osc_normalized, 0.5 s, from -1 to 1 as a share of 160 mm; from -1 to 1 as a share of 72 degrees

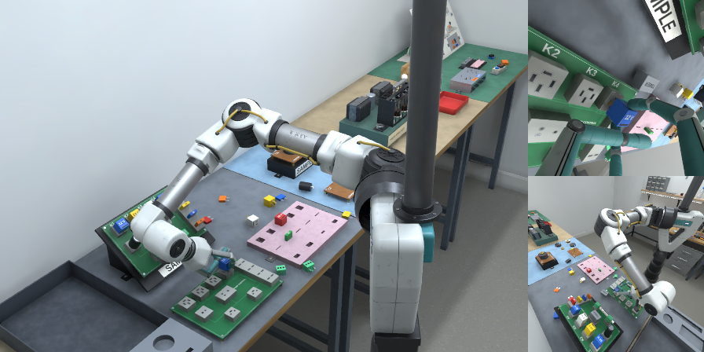R 435 -291 57, -31 -62 -72, -27 -67 69, 42, tips 0 41 169, 23 12 203, -13 7 203. Base. Camera 147 977 1118, 12 -85 -52, -99 -13 -2

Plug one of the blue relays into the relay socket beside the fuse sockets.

[-0.003, 0.004, -0.004, 0.000, 0.000, 0.000, 0.74, 0.000, -0.085, 0.073, 0.000, 0.000, 0.000, 0.000, 0.000, 0.000, 0.000, 0.000, 0.000]
